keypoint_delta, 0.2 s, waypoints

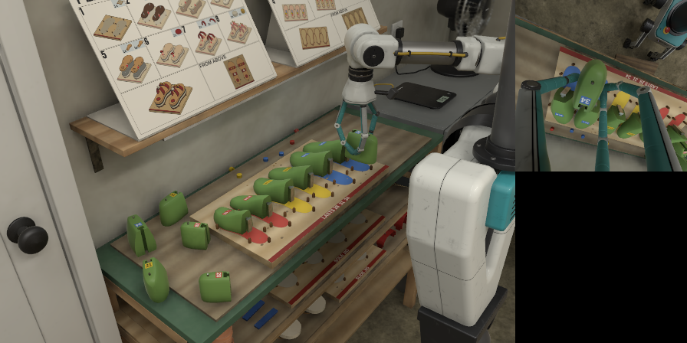R 229 654 1146, -1 100 -1, -76 -1 -65, 33, tips 0 -53 199, 8 5 197, 0 6 199. Base. Camera 785, -3 53 85, 100 5 0

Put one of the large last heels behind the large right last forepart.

R501500502488499491511499510t501520498i488493495m512478490 B500500500
